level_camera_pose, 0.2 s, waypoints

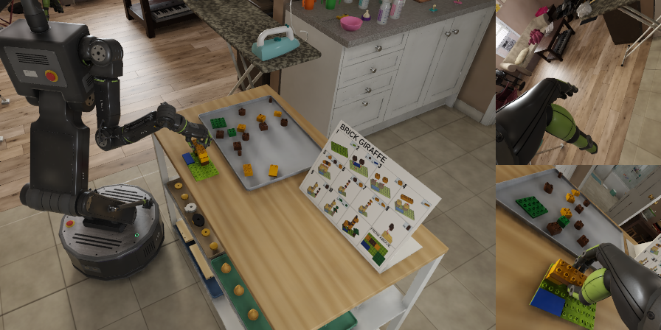R -193 1002 1168, 3 100 1, 91 -3 42, 25, tips 16 27 124, 24 67 125, 7 67 124, -10 43 56, -22 41 51. L -901 736 1792, 0 100 0, -20 0 -98, 96, tips 15 12 123, 21 -106 124, 4 -106 125, -13 -107 122, -28 -104 102. Base. Camera 1070, 0 69 73, 100 0 0
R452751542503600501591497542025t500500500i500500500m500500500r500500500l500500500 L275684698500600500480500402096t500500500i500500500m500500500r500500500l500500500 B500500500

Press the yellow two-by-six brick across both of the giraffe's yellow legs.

R452755542501600501591498542011t502531488i497483495m499485494
